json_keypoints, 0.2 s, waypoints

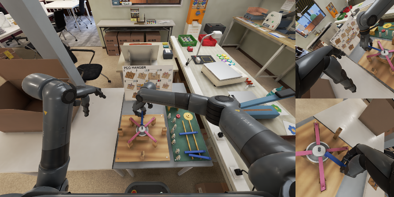R 553 38 116, 0 -29 -96, -2 96 -29, 8, tips 17 35 123, 25 60 124, 6 59 124, -13 42 56. L 459 254 342, -1 1 -100, -94 34 1, 96, tips 17 13 122, 29 -106 123, 6 -107 125, -18 -107 121. Base. Head 0 49. Camera 129 0 759, 66 0 -75, 0 -100 0
{"right": {"points": [553.2, 73.3, 230.3, 553.2, 24.9, 119.6, 552.5, 51.4, 111.5], "thumb": [17.1, 35.3, 123.1], "index": [24.7, 59.9, 124.1], "middle": [5.6, 59.2, 124.0], "ring": [-13.5, 42.1, 56.4]}, "left": {"points": [460.8, 252.9, 462.2, 404.8, 273.1, 343.0, 514.1, 234.1, 341.5], "thumb": [16.9, 12.6, 122.0], "index": [29.1, -106.0, 123.5], "middle": [5.6, -106.9, 124.6], "ring": [-18.0, -107.0, 121.0]}, "base": [0.0, 0.0, 0.000], "head": [-0.001, 0.848]}

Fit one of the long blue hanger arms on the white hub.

{"right": {"points": [553.2, 73.4, 229.1, 552.1, 28.7, 117.3, 551.6, 47.8, 111.5], "thumb": [17.9, 43.5, 120.2], "index": [24.6, 55.5, 122.7], "middle": [5.6, 55.7, 122.1], "ring": [-13.4, 42.1, 56.4]}, "left": {"points": [460.7, 252.8, 462.3, 404.7, 273.0, 343.0, 514.0, 234.0, 341.5]}, "base": [0.1, 0.0, 0.001]}
